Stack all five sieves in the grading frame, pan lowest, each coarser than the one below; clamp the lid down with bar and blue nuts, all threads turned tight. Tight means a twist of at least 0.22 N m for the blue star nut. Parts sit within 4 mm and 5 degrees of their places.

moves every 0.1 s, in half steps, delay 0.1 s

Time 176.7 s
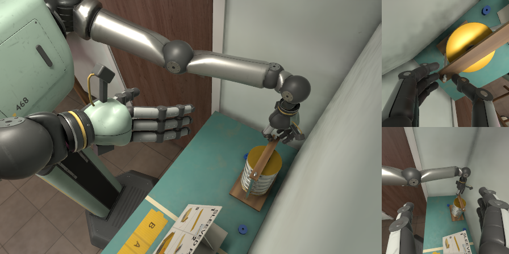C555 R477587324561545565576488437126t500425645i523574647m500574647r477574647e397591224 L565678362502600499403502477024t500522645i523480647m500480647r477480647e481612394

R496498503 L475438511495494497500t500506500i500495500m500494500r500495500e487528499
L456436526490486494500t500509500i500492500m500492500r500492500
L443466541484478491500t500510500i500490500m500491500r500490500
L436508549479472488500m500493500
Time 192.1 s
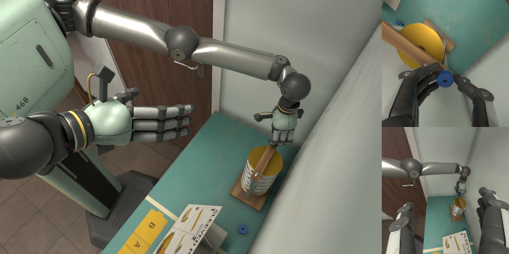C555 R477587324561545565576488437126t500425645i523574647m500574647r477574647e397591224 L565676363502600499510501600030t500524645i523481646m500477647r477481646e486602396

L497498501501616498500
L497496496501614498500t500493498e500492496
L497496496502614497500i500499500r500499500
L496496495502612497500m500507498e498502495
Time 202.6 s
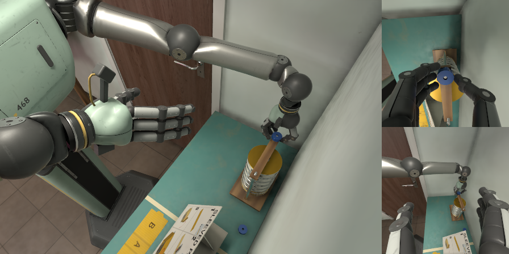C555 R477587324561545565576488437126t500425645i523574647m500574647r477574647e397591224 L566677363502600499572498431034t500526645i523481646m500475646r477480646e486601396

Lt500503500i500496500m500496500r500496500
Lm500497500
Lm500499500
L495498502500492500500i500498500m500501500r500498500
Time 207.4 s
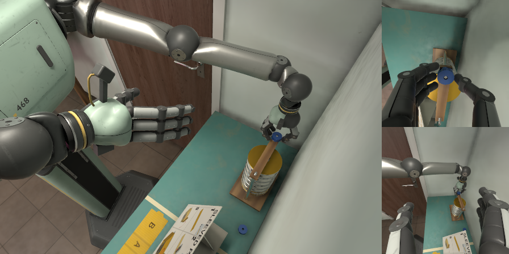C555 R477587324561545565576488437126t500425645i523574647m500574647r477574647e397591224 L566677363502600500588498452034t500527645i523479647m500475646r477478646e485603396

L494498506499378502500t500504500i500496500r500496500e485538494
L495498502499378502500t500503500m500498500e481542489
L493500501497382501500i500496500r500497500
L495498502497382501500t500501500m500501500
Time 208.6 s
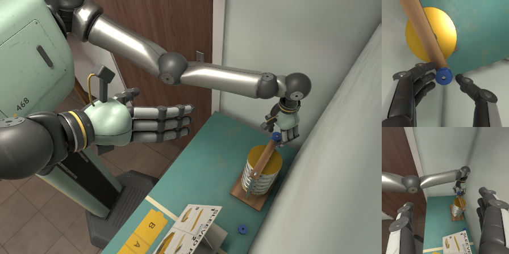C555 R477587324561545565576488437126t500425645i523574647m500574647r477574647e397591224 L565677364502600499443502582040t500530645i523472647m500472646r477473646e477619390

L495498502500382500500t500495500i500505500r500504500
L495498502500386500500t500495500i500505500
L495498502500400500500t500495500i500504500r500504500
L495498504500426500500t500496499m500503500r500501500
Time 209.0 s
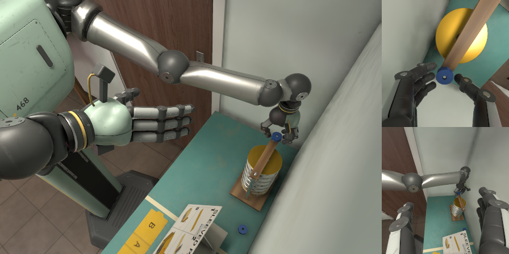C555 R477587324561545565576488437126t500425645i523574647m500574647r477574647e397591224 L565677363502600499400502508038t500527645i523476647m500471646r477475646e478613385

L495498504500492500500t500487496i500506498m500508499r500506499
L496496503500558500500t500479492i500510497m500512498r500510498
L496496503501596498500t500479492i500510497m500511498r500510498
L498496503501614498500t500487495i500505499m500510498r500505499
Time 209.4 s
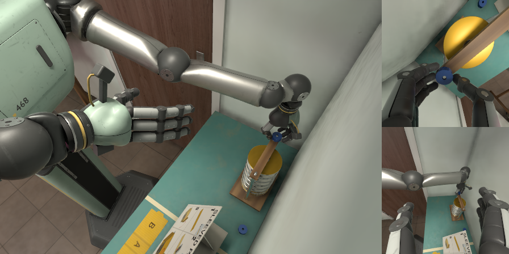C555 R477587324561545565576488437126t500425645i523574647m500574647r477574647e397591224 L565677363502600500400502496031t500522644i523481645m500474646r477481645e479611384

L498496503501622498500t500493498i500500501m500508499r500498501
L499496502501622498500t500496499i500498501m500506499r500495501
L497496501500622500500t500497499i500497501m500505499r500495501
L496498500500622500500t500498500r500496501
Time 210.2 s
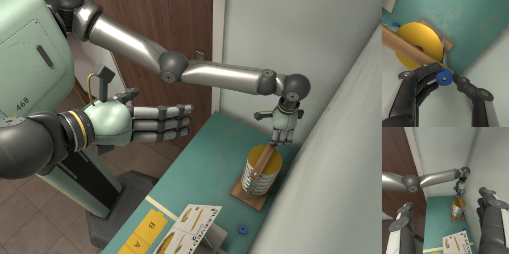C555 R477587324561545565576488437126t500425645i523574647m500574647r477574647e397591224 L565677364503600500516500599032t500523645i523481646m500474647r477480646e477620392

L496498500501620498500i500499500
L495496502501620498500
L495496502501618498500t500496499
L494496499503620499500t500493498i500502499m500503499r500502499
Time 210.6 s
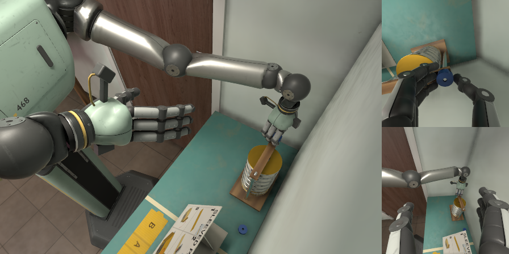C555 R477587324561545565576488437126t500425645i523574647m500574647r477574647e397591224 L566677364503600500587498549033t500525645i523479647m500474646r477478646e481614395

L493496501503618499500t500490497i500503499m500504499r500504499
L491496500500614500500t500492498r500502499
L491496500500602500500t500498499i500499500m500501500r500499500
L490496501501580498500t500501500i500497501m500499500r500497501
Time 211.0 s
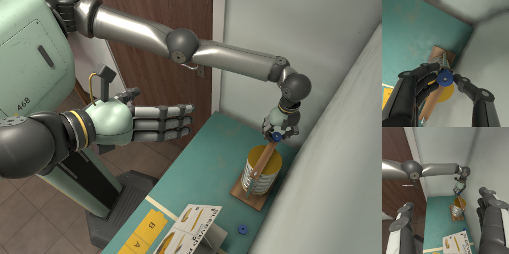C555 R477587324561545565576488437126t500425645i523574647m500574647r477574647e397591224 L566678364502600500593498463031t500524645i523481646m500475646r477481645e485603396

L490496501501546498500t500502500m500499500r500497501
Li500497501m500498500r500497501
Lt500501500i500497500m500498500r500497500
Lt500503500i500496500m500496500r500496500
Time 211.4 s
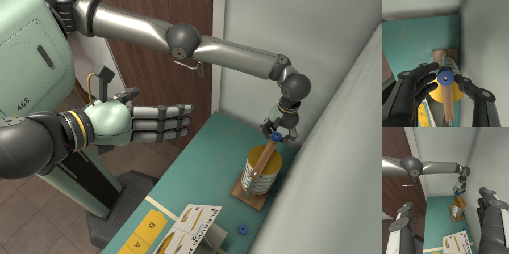C555 R477587324561545565576488437126t500425645i523574647m500574647r477574647e397591224 L566677364503600499572498431035t500527645i523479647m500474646r477478646e486600396

Lt500503500m500497500
L494496503500492500500t500503500m500499500
L492496502499462502500t500501500i500497500m500501500r500498500
L492494502499428502500i500497500e495516497
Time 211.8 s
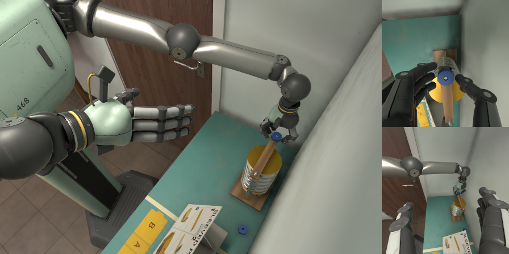C555 R477587324561545565576488437126t500425645i523574647m500574647r477574647e397591224 L566677364502600500574498432041t500529645i523475647m500471646r477474646e486600396

L494496503499404502500
L494498503499388502500r500499500
L494498503499384502500e484542496
L494498503499380502500
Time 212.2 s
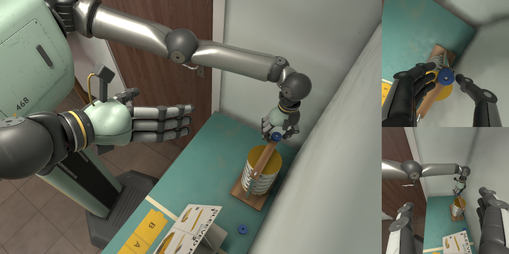C555 R477587324561545565576488437126t500425645i523574647m500574647r477574647e397591224 L565677364502600499600498493040t500530645i523472647m500472646r477473646e485605396

L493498501500380500500
L495496502500380500500
L495498502499384502500
L496498503499380502500
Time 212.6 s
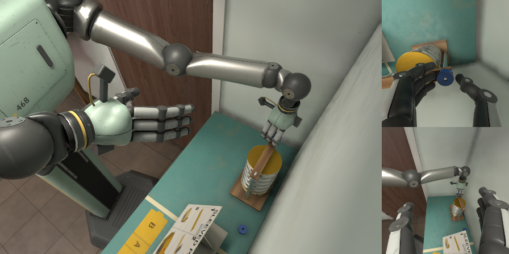C555 R477587324561545565576488437126t500425645i523574647m500574647r477574647e397591224 L565677364502600499568499574040t500530645i523472647m500472646r477472646e480616394

L496498503500380500500
L496498503500382500500
L496498503500382500500
L496498503500382500500
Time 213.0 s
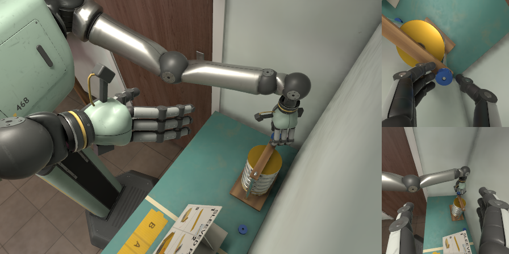C555 R477587324561545565576488437126t500425645i523574647m500574647r477574647e397591224 L565677364502600499484501599040t500530645i523472647m500472646r477472646e477620392

L496498503499380502500
L496498503499380502500t500497500i500502500r500501500
L496500503499380502500t500494500i500505500r500504500e512460475
L496498503500384500500i500505500
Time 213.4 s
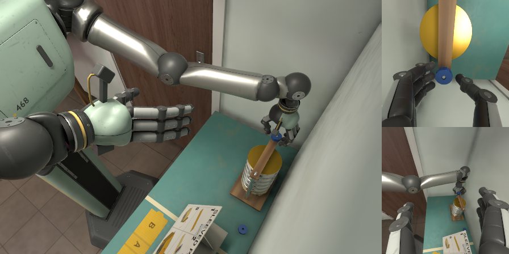C555 R477587324561545565576488437126t500425645i523574647m500574647r477574647e397591224 L565677364502600499413502550040t500529645i523472647m500472646r477473646e477618388

L495498502502400501500i500504500r500504500
L495498502502428501500t500496499i500502499m500503500r500501500
L495496504500494500500t500489496i500506498m500507499r500505499
L495496504501556498500t500482493i500509497m500510498r500508498
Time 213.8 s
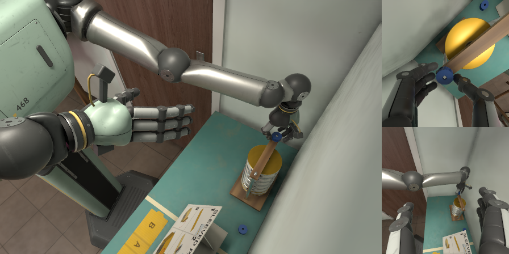C555 R477587324561545565576488437126t500425645i523574647m500574647r477574647e397591224 L565677364502600499402501478035t500525645i523477647m500472646r477477646e479611384

L495498504501596498500t500485494i500506498m500508498r500506498
L498496503501614498500t500488496i500504499m500509498r500504499
L499496502501618498500t500490497i500502500m500509498r500501500
L497496501500620500500t500492498i500501500r500499501
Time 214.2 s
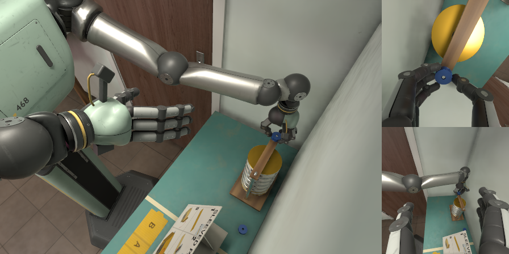C555 R477587324561545565576488437126t500425645i523574647m500574647r477574647e397591224 L565677364502600500407502538030t500521644i523483645m500473646r477483644e477617387

L496496500500622500500t500493498m500508499r500498501
L494496499500618500500t500494499i500500501m500506499r500498501
L491498500500618500500t500495499i500499501r500498501
L491498500500618500500t500497499i500498501m500505499r500497501
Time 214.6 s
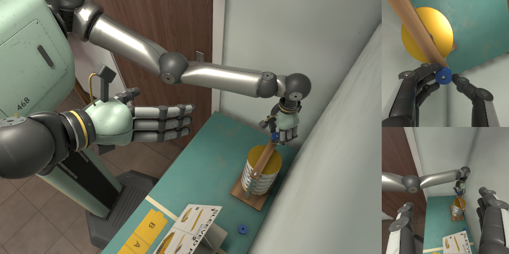C555 R477587324561545565576488437126t500425645i523574647m500574647r477574647e397591224 L566677364502600500472501596031t500522644i523483645m500473647r477482645e477620391

L495498502501620498500t500498499m500504499
L496496500501620498500t500499499i500498500m500503499r500497500e517470510
L496496500500620500500i500498500
L496498500500618500500
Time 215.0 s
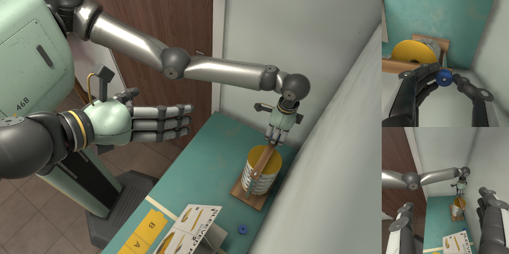C555 R477587324561545565576488437126t500425645i523574647m500574647r477574647e397591224 L565677364502600500558498581032t500523645i523481646m500474646r477479646e479617394

L495496497500620500500t500493499i500501500m500503500r500501500
L494496499500620500500t500490497i500503499m500505499r500503499
L492496498500620500500t500486496i500505499m500506499r500505499e515456502
L489496499501616498500t500490497i500502499m500504499r500503499e510468499
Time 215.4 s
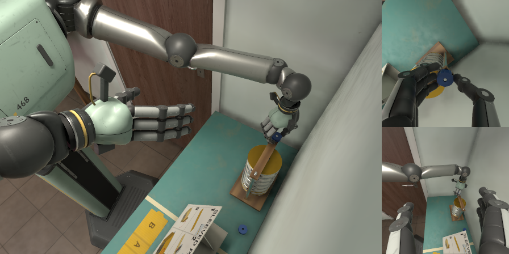C555 R477587325561545565576488437126t500425645i523574647m500574647r477574647e397591224 L566678364502600500600498506031t500524645i523481646m500475646r477479646e484606396

L489496499501602498500t500498500i500499501m500501500r500499501e507472499
L488498500500572500500t500502500i500497501m500499500r500496501e502488497
L489496499500508500500t500502500i500496501e497506496
L491496500500444500500t500502500m500499500r500497500e494520499
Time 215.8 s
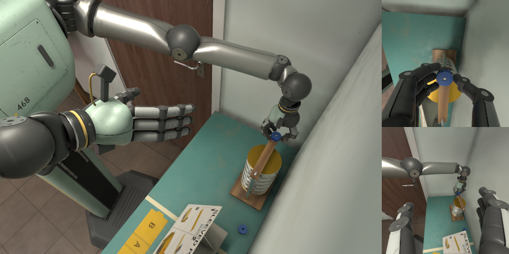C555 R477587324561545565576488437126t500425645i523574647m500574647r477574647e397591224 L566677364502600499578498438033t500525645i523482646m500474646r477480646e486602396

L494498503499404502500i500497500m500498500r500497500e489530499
L495498504499388502500t500504500i500496500m500496500r500496500
L495498504499382502500i500496500m500497500
L495498502500380500500i500496500m500499500r500497500
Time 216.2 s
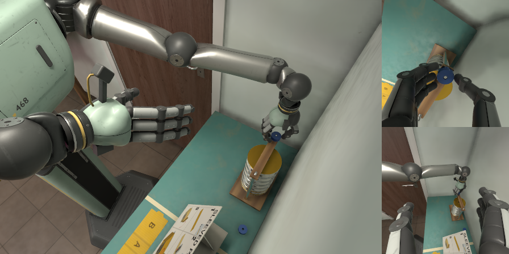C555 R477587324561545565576488437126t500425645i523574647m500574647r477574647e397591224 L565677364501600499600498493037t500527645i523478646m500473646r477476646e484608396

L495498502500382500500i500496500m500501500
L495498502500382500500r500498500
L495498502499380502500
L496498503499382502500i500499500
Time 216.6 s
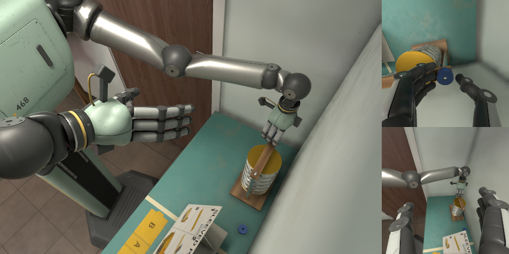C555 R477587324561545565576488437126t500425645i523574647m500574647r477574647e397591224 L565677364502600499567499574040t500530645i523474646m500472646r477473646e479617394

L496498503500380500500i500499500
L496498503500384500500
L496498503500382500500
L496498503500382500500
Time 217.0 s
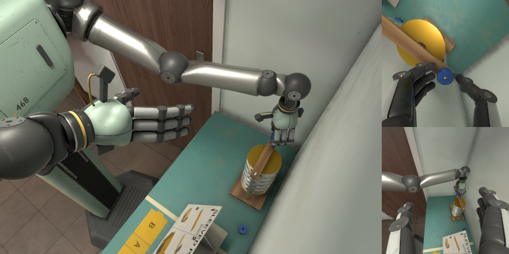C555 R477587324561545565576488437126t500425645i523574647m500574647r477574647e397591224 L565677364502600499484501599040t500530645i523473646m500472646r477472646e477620391

L496498503500382500500
L495498502499382502500t500497499i500501500m500502500r500501500e512462475
L496498503499382502500t500494499i500504500m500505500r500504500
L495498502500386500500
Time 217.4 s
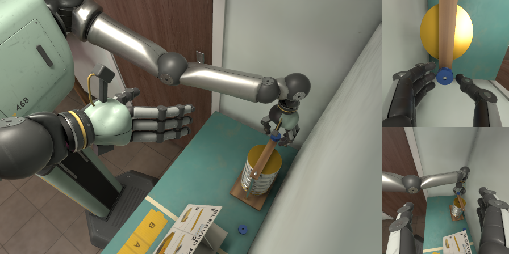C555 R477587324561545565576488437126t500425645i523574647m500574647r477574647e397591224 L565677364502600499413502549040t500530645i523472646m500472646r477472646e477617387

L495498502500400500500i500504500m500504500r500504500
L494498503500424500500t500495499i500502500r500501500
L494496503500482500500t500485495i500506498m500508498r500506498
L495496504502538501500t500476490i500511497m500513496r500511497
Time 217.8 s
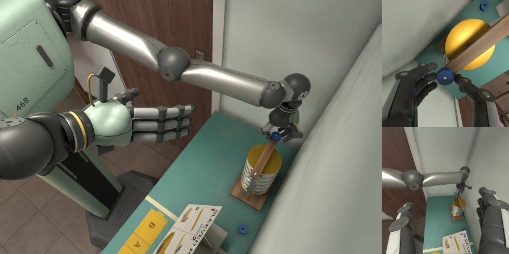C555 R477587324561545565576488437126t500425645i523574647m500574647r477574647e397591224 L565678364502600499403502478033t500526645i523477646m500475647r477477646e479610383

L497498505503584499500t500478491r500510497
L498496503501610498500t500481493m500516496r500507499
L500496504501618498500t500486495i500502500m500514497r500502500
L500496504500620500500t500490497i500498501m500513497r500499501
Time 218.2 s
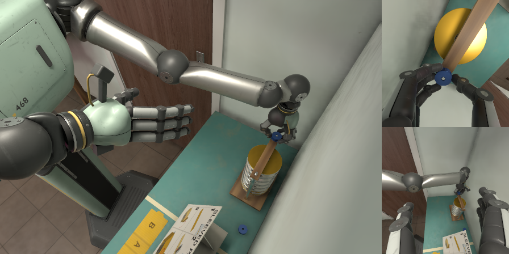C555 R477587324561545565576488437126t500425645i523574647m500574647r477574647e397591224 L565678364502600500404502528029t500520643i523486644m500473647r477486643e478615386

L498496503500622500500t500494499i500496502m500510498r500496502
L497498501498622499500t500496499i500495501m500509498r500495501
L498496499499622497500t500498499i500495501m500507498r500495501
L497498501501620498500t500498500i500496501m500506499r500496501
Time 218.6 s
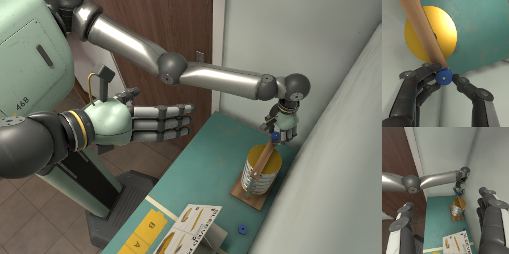C555 R477587324561545565576488437126t500425645i523574647m500574647r477574647e397591224 L565678364502600500461501592030t500522644i523484645m500474647r477483645e477620390

L496498500501618498500t500498500i500497501m500505499r500497501
L496496500500616500500t500495499m500507499r500499501
L495498502500618500500t500494498i500500501e517472510
L495498502500618500500i500501500m500506499
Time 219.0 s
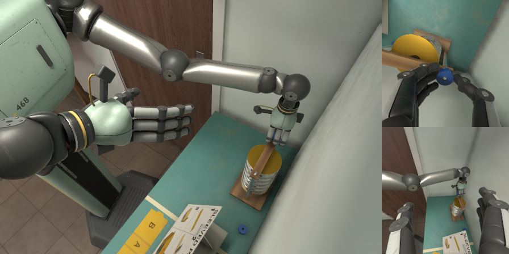C555 R477587324561545565576488437126t500425645i523574647m500574647r477574647e397591224 L565678364502600500547499588031t500524645i523480646m500476647r477479646e478618393

L495498502500618500500t500495499i500500499m500505499
L495498502500612500500i500499500m500504499r500499500
L493496501500590500500t500496499
L493496501498562499500
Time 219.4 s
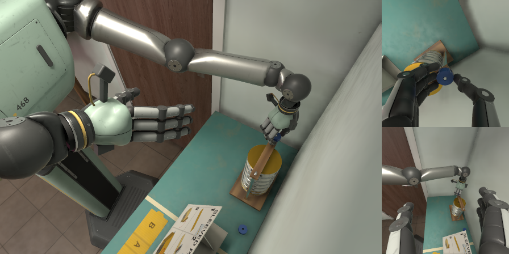C555 R477587324561545565576488437126t500425645i523574647m500574647r477574647e397591224 L565678364502600500598498521031t500524645i523480646m500476647r477479646e483610396

L493496501498532499500t500496499
L493496501500510500500
hold
Lt500495499
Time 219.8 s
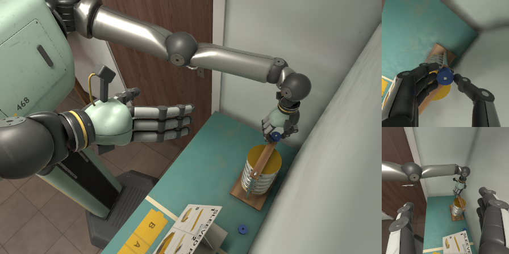C555 R477587324561545565576488437126t500425645i523574647m500574647r477574647e397591224 L565678364502600499600498491031t500525645i523479646m500476647r477479646e484607396

L492498502t500492497i500502499m500506498r500502499
L491496504t500483494i500507498m500511497r500507498
L491496504t500474489i500511496m500516495r500511496
L494498503t500472487i500511496m500517494r500511496
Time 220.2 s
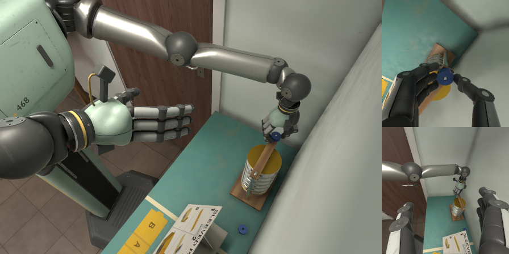C555 R477587324561545565576488437126t500425645i523574647m500574647r477574647e397591224 L565678364502600499600498491030t500524645i523481646m500476647r477481646e484607396

L495500502501502498500t500473488i500508497m500519494r500509497
L493504501501508498500t500475489m500523493r500505499
L491508500500518500500t500477490i500503500r500504499
L491508500500532500500t500478490i500502500m500523493r500503499
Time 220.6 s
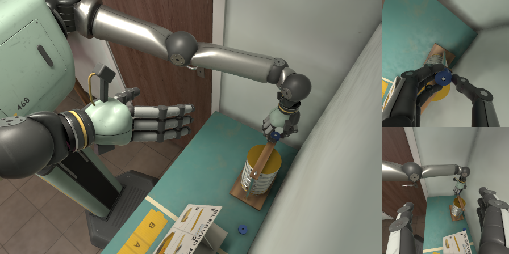C555 R477587324561545565576488437126t500425645i523574647m500574647r477574647e397591224 L566678364502600500599498489029t500520644i523489643m500474647r477488643e484606396

L491506500501544498500t500479491m500522493
L491506500501550498500t500480492i500501500m500522494r500502500
L491506500500552500500m500521494r500501500
L491506500500550500500t500481493
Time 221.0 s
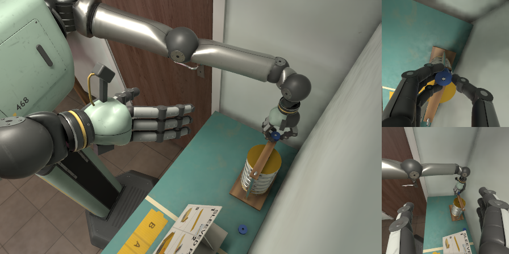C555 R477587324561545565576488437126t500425645i523574647m500574647r477574647e397591224 L566678364502600500592498460029t500520644i523489643m500474647r477489643e485603396

L491506500501546498500i500501500
L490506501499530497500t500482493m500520494r500501500
hold
Lt500483494m500520495r500500501
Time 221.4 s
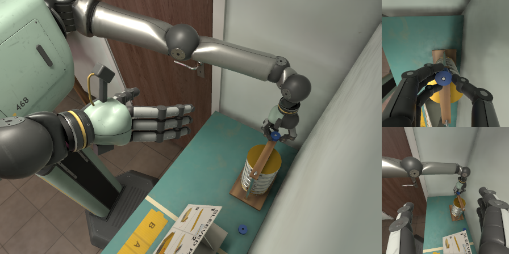C555 R477587324561545565576488437126t500425645i523574647m500574647r477574647e397591224 L566678364502600500575498434029t500520644i523488644m500474647r477489643e486601396

Li500501500r500499500
Lt500488496i500501500m500514497
L493502501t500496499i500501500m500504500r500500499
L492496502t500500499i500500499m500501500
Lt500501500i500499500m500499500
L493498501500500500500r500499501
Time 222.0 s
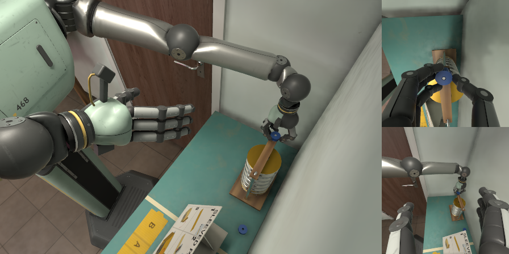C555 R477587324561545565576488437126t500425645i523574647m500574647r477574647e397591224 L565678364502600499575498434032t500523645i523488644m500473647r477488643e486601396

Lt500500499i500498501m500499500r500498501
Lt500503500i500496501m500497500r500496501
Lt500508500i500486502m500493500r500488502
L494496503t500510500i500481502r500486502
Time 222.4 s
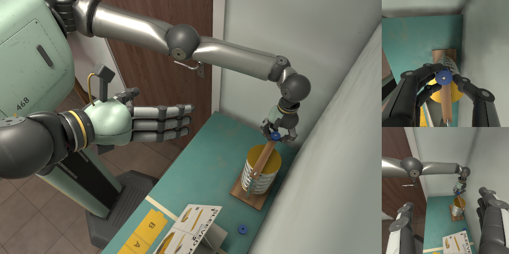C555 R477587324561545565576488437126t500425645i523574647m500574647r477574647e397591224 L565678364502600500575498434036t500524644i523486644m500471647r477486644e486601396

Lt500507501m500497500r500488502
Lt500503500i500493501m500500499r500492501
Lm500502500
Lm500503499
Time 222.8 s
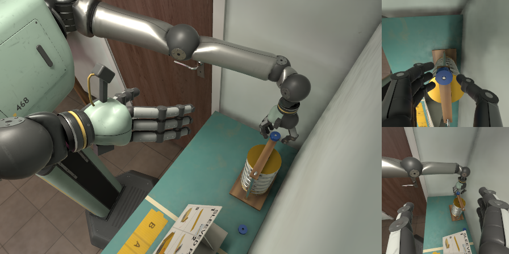C555 R477587324561545565576488437126t500425645i523574647m500574647r477574647e397591224 L565678364502600499575498434047t500531645i523469646m500467647r477472646e486601396

Lm500503500
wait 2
L491496504500480500500t500499500i500502500m500502500r500501500
L490494506497456501500t500498500i500501500m500501500e496518503
L490494506497430501500t500492498i500504499m500504499r500504499
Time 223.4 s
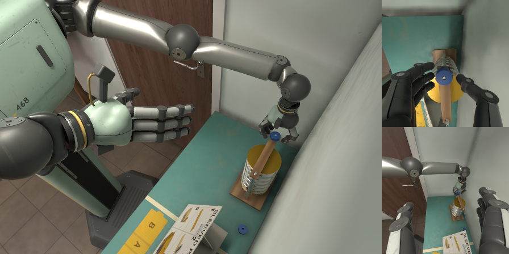C555 R477587324561545565576488437126t500425645i523574647m500574647r477574647e397591224 L565678364502600500579498438044t500531645i523470646m500470647r477471646e486601396

L491498504499410502500t500498500i500502500m500503500r500502500
L495498502499402502500t500496500i500504500m500505500r500504500
L495500502499404502500t500502501i500504501r500504501e486532492
L494500503499420502500m500505501
